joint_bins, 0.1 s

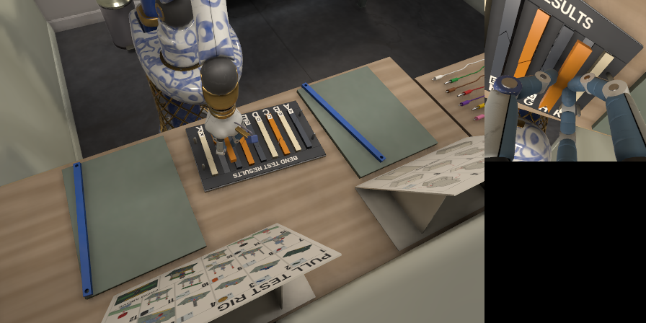R joints -13 20 -20 118 13 44 81, 452 -21 79, 0 4 -100, -11 -99 -4, 9, tips 0 -18 146, 6 8 142, -5 9 142. Torso joints 557. Base. Camera 860 -184 751, -44 23 -87, 42 91 3

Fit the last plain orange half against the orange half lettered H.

128 128 128 128 128 128 129 0 128 128 128 128 128 128 128 128 128 128 127 122 128
